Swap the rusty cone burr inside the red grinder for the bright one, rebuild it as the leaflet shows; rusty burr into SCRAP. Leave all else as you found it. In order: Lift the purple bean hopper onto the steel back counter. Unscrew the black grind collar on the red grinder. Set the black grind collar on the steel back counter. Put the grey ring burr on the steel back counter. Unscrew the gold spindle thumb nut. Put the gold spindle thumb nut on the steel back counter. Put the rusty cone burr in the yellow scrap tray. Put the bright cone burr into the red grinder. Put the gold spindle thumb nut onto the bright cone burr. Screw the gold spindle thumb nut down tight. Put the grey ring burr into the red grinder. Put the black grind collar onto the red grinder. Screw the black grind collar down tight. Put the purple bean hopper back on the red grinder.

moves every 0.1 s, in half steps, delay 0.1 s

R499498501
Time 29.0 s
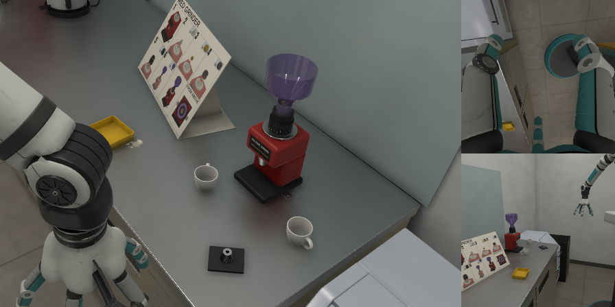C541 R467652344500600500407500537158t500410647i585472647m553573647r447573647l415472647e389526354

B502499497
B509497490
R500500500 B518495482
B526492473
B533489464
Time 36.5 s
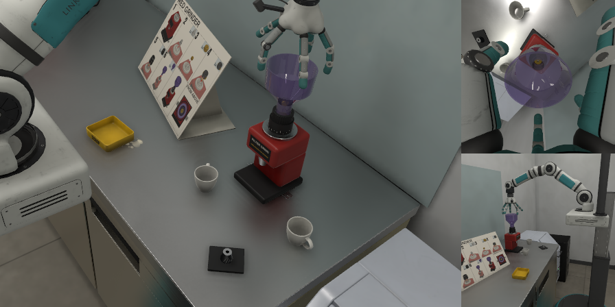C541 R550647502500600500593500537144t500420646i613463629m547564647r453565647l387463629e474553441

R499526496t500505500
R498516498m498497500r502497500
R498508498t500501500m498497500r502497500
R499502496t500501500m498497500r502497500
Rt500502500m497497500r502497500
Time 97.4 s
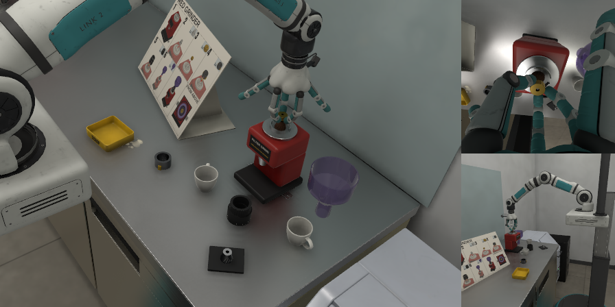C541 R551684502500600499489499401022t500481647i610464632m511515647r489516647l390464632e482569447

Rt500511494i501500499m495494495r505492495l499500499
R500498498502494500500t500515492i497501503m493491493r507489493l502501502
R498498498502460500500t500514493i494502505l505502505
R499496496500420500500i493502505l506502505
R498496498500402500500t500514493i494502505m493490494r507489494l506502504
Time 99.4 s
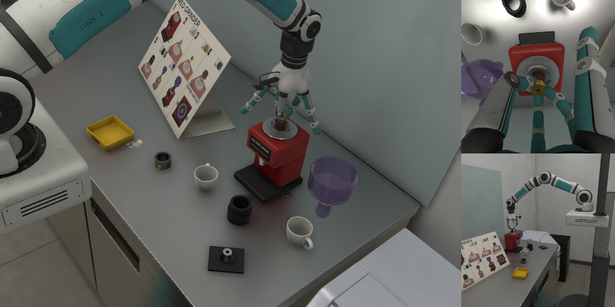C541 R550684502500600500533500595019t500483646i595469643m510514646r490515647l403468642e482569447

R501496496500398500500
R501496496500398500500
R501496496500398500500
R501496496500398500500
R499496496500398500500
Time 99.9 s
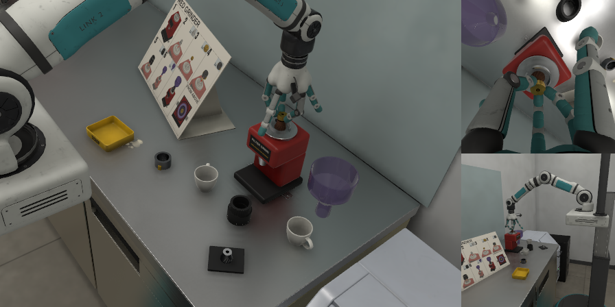C541 R550684502500600500440500580019t500483646i595469643m510514646r490514647l403468642e482569447

R499496496500398498500
R500496498502398500500t500515492m493488493r508487492
R500496498500398500500t500507497i502499499m497494497r504494497l499500499
R501496496500400500500t500499500i501500500m501500500r500501500l499500500
R498496498500426500500
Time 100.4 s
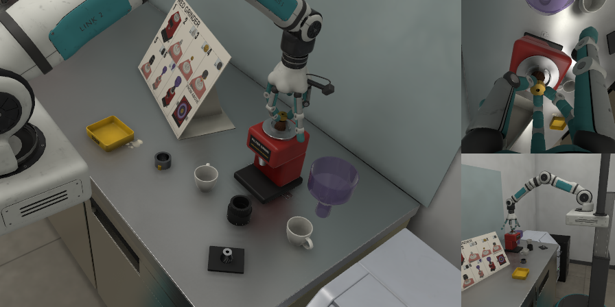C541 R551684502499600500400499494019t500483646i595469643m510514646r490514647l403468642e482569447

R498498498502468500500m501501500r500501500l498499499
Rt500500499
R501498496500500500500t500498499i504498497m501501499r499502499l497499498
R499498496500526500500t500494499i507497495m504504499r496505499l495498497
R498498498500570500500t500494500i509497494m504504500r496506499l494498496
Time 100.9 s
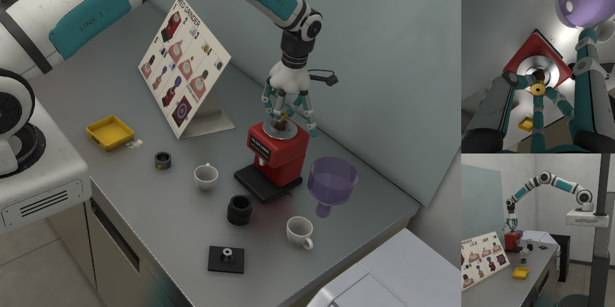C541 R551684502500600500412500453024t500480646i594470644m511516647r488516647l403468642e482569447

R498498498500596500500i513496490r497504500l490497492
R498498498500600500500t500499501i510497493r499501501l493498494
R499498496500602500500i511496491r500499500l493498494
R501498496500602500500i510497492l493498494
R500498498500602500500i507498494l494498495
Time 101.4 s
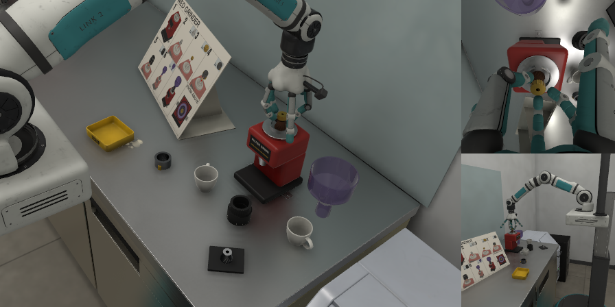C541 R550684502500600500406500534035t500475647i605466636m515520646r485521647l393465634e482569447

R498498498500602500500i504499496
R498498498500600500500i503499497
R498498498500600500500
R498498498500602500500i504499496
R498498498500602500500
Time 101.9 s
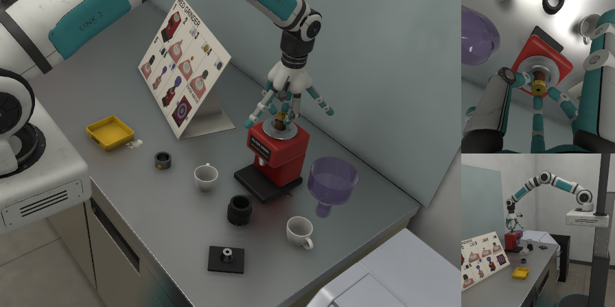C541 R550684502500600500476500597034t500475647i610464632m515520646r485520646l387463629e482569447

R501498496500602500500i503499497
R501498496502602500500
R498498498502602500500
R498496498500600500500
R500498498500600500500
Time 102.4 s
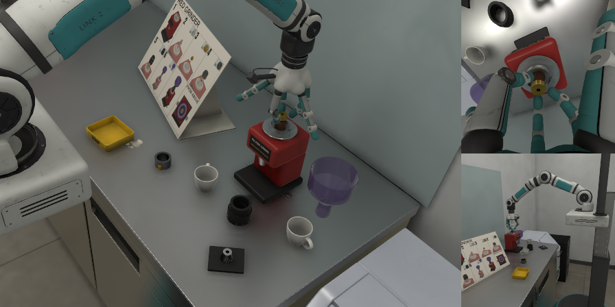C541 R550684502500600500568500574034t500475647i611464631m515520646r485520646l387463629e482568447

R500498498500602500500
R499498496500602500500
R499498496500602500500
R499498496502602500500
R498498498502600500500
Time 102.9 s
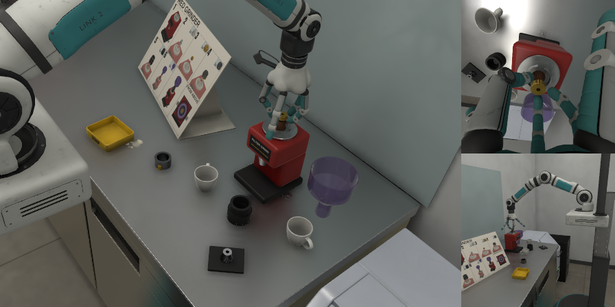C541 R551684502500600500599500485034t500475647i611464631m515520646r485520646l387463629e482569447

R498496498500600500500
R500498498500602500500t500504499i502499498m498498500r502498500
R500498498500602500500t500506499m497496500r503497500
R499498496500602500500r503497500
R499498496500602500500t500504500m497496500r503496500
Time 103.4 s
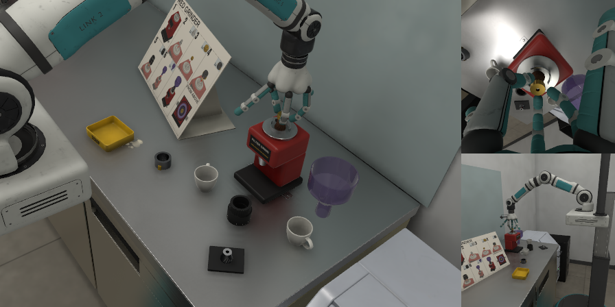C541 R551684502500600500542500409030t500478646i612464630m514519647r486519646l387463629e482569447

R498498498500584500500m497496500r503496500
R498498498500544500500t500499500m497496500r503496500
Rm498498500r501498500
Rt500506497i499500501m497496497r502496497l501500501
Rt500513494i497501503m494492494r506491494l504501503
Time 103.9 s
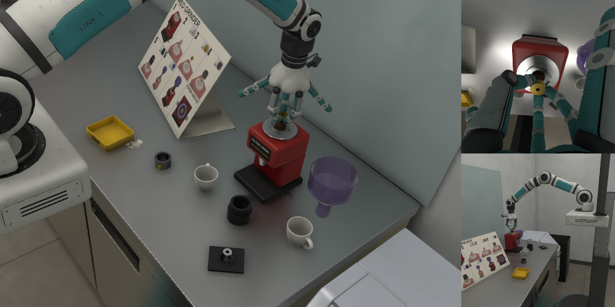C541 R551684502500600500484500401022t500480647i613463629m511515647r490515647l387463629e482569447

Rt500518490i493502506m491488491r509488491l507502506
Rt500516491i492503507
R498496498i493502506r508488492l506502505
Ri494502505l506502505
Ri495502504l506502505
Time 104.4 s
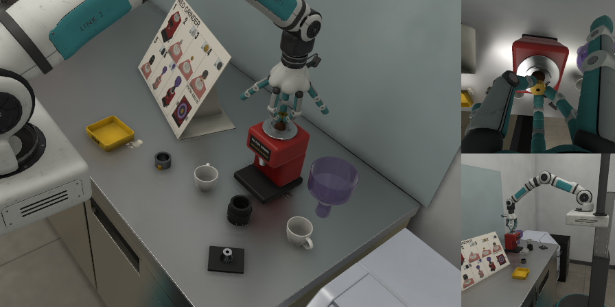C541 R550684502500600500485500401019t500483646i605466637m510514646r491515646l395466636e482569447

Rl506502504
hold
R498496498500498500500
R498496498500466500500l503501502
R498496498500424500500i499500500l504502503
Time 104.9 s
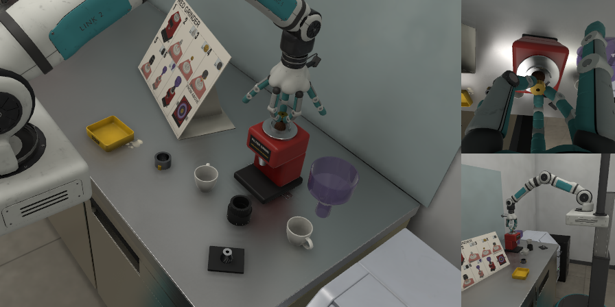C541 R551684502500600499489499401019t500483646i600468640m510514646r490514646l402468641e482569447

R498496498500402500500
R498496498502398500500l502501501
R498496498502398500500i496501502l499500499
R498496498500398500500i494502503l499499499
R498496498500398500500l501500500
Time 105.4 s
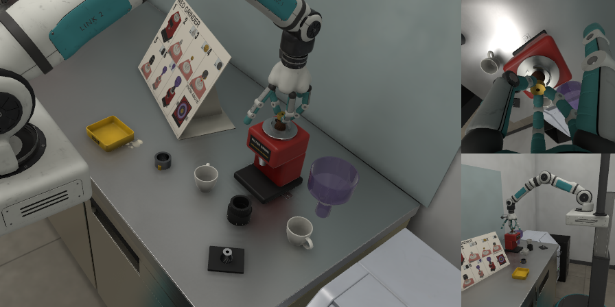C541 R551684502500600500573500432019t500483646i597468641m510514646r490514646l405470643e482569447

R498496498500400500500i495502503
R498496498500400500500i495502502l502501501
R498496498500398500500l503501501
R499496496500398500500
R499496496500398500500
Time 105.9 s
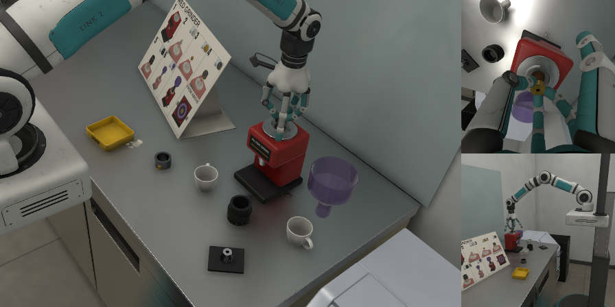C541 R551684502500600500599500513019t500483645i590471645m510514646r490514646l407470644e482569447

R498496498500398500500r509489492l502501501
R498496498500398500500
R499496496500398500500
R499496496500398500500
R498496498500398500500
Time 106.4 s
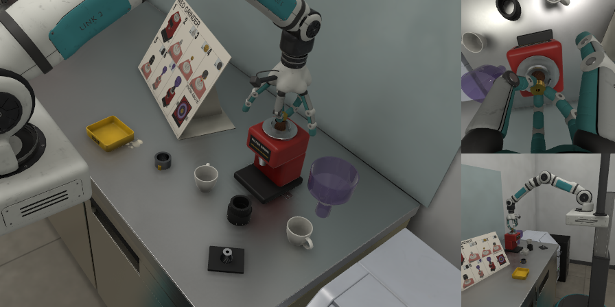C541 R550684502500600500535500594019t500483645i589471645m510514646r490515646l411471645e482568447

R498496498500398500500
R499496496500398500500
R499496496500400500500
R498496498500400500500
R498496498500398500500
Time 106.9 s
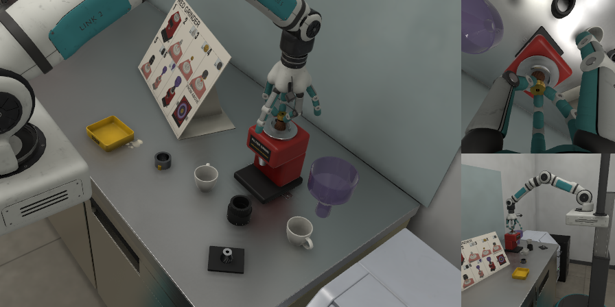C541 R550684502500600500442500581019t500483646i589471645m510514646r490515646l411471645e482568447

R498496498500398500500
R498496498500398500500
R498496498500398500500m492489493r509490493
R498496498500398500500t500507496m496495497r504495497
R498496498502398500500t500499500m499500500r499500500
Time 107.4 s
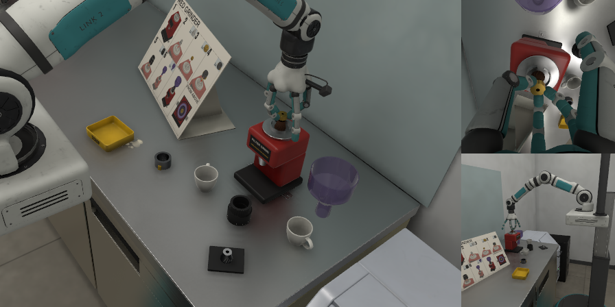C541 R550684502500600499400500496019t500483646i589471645m510514646r490515646l411471645e482569447

R498496498502422500500m500501500
R498496498500464500500m500501500r500501500
Rt500500499m501500499r500501499
Rt500499499i502499499m502501499r499502499l498499499
R501498496500524500500t500496500m503503499r498504500
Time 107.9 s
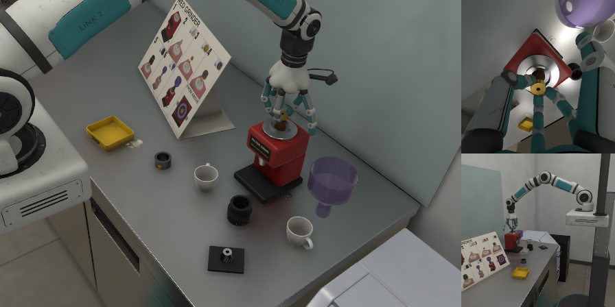C541 R550684502500600500412500452023t500480646i589471645m511516646r489516646l411471645e482569447

R501498496500564500500t500496500m503503500
R499498496500592500500i507498497r498503501l493498496
R498498498500602500500i512496493l487496492
R498498498500602500500t500499501i513496492r498501501l485495490
R498498498500602500500i513496491l486495490
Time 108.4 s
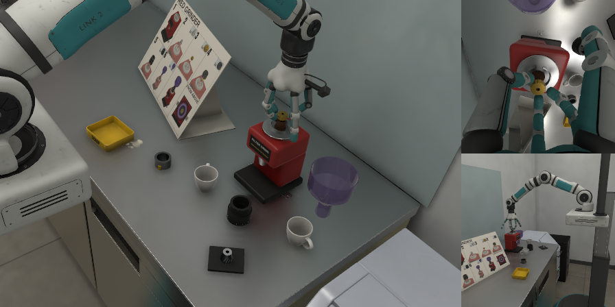C541 R550684502500600500403500522032t500476646i598468640m514519646r487520646l401468640e482569447

R499498496500602500500i510497493m501501500l490496492
R501498496500602500500i508497494
R500498498500602500500i505498495l496499497
R498498498500600500500
R498498498500600500500
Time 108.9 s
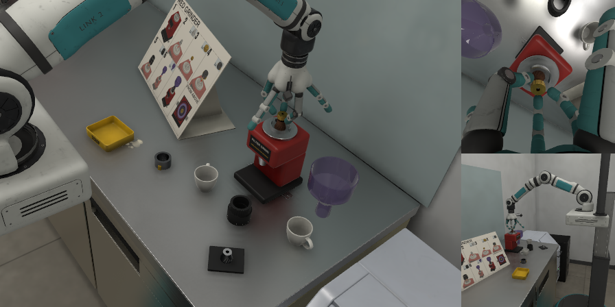C541 R550684502500600500465500594034t500475647i611464631m515520646r486520647l388463630e482569447

R498498498500602500500i504499496
R499498496500602500500i504499496
R499498496500602500500
R500496498500602500500i504499496
R500498498500602500500i504499496
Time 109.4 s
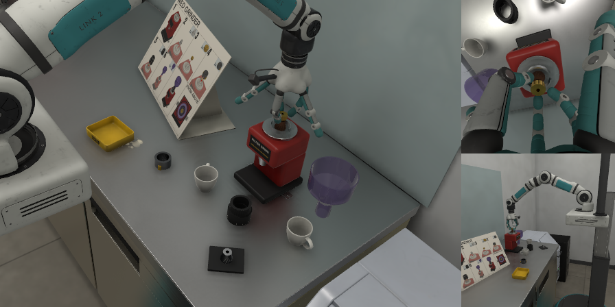C541 R550684502500600500558500581034t500475647i609465632m515520646r486520647l387464630e482568447

R498498498500600500500
R499498496500600500500
R499498496500602498500
R499498496500602498500
R500496498502602500500
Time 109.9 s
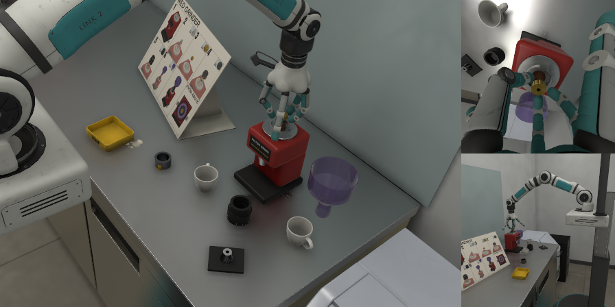C541 R550684502500600499600500497034t500475647i610465632m515520646r486520647l387464630e482568447

R500498498502602500500
R498498498500600500500
R498498498500600500500t500503500i503499497m499498501r502497500
R498498498500602500500t500505500m498497501r503496500
R499498496500602500500t500505500m497496500r503495500
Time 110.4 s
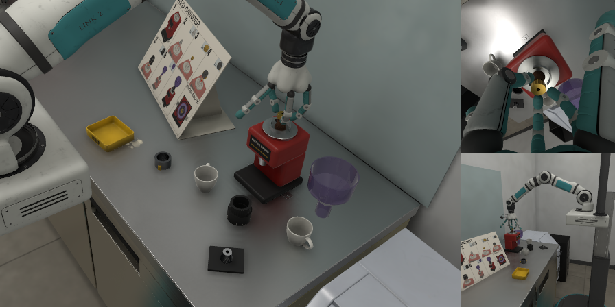C541 R550684502500600500561500421033t500476647i610465632m515520646r486520647l387464630e482568447

R499498496500602500500t500505500m496495500r503495500
R500498498500588500500t500505500m496495500r504495500
R500498498500548500500t500501500m497496500r504495500
R498498498500514498500t500504497m497496497r503496497
Rt500511494i500499500m494492494r506490493l503501502
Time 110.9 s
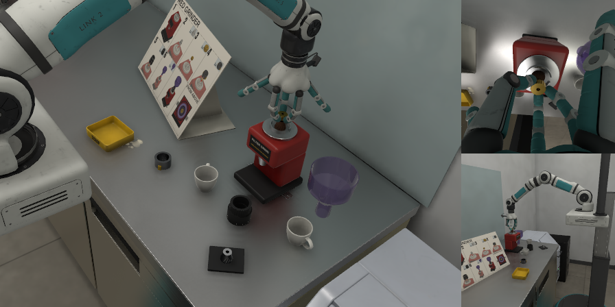C541 R550684502500600499485499401021t500481647i610465632m511515648r490515648l387464630e482569447

Rt500517490i497501503m491489491r508487490l506502505
R500498498502486500500t500517490i494502505m490488491r508486490l506502505
R500496498502448500500i493502505r508486491l506502505
R498496498500414500500i494502505l506502505
R498496498500400500500i494502504m492488492l506502505
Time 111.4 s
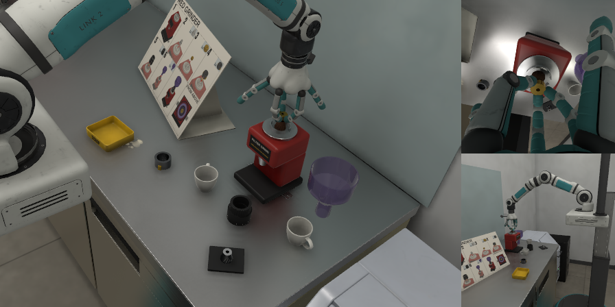C541 R550684502500600500502500400019t500483646i605466636m510515646r490514646l394466635e482568447

R498496498500398500500i494502504l506502504
R498496498500398500500i496501503l506502504
R498496498500398500500i496501502l504501502
R498496498500398500500t500516491l504501503
R498496498500398500500i499500500l504501502
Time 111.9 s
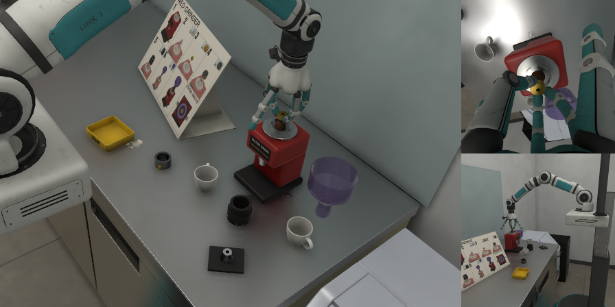C541 R551684502500600500584500446019t500483646i598468641m510515646r490514647l402468641e482568447

R498496498500398500500i498501501
R498496498500398500500i496501502m493488492l500500499
R498496498500400500500l501500500
R498496498500400500500i497501502l503501502
R498496498500398500500i497501501l505502502
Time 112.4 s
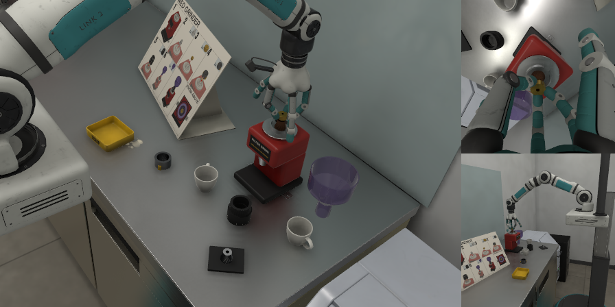C541 R551684502500600500588500548019t500483646i592470644m510515646r489514647l406469643e482568447

R498496498500398500500
R498496498500398500500
R499496496500398500500
R499496496500398500500
R498496498500398500500
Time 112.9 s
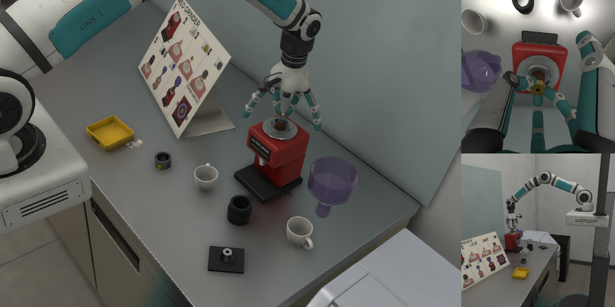C541 R550684502500600500508500600019t500483646i589471645m510514646r489514647l411471645e482568447

R498496498500398500500
R499496496500398500500
R499496496500398500500
R498496498500398500500
R498496498500398500500
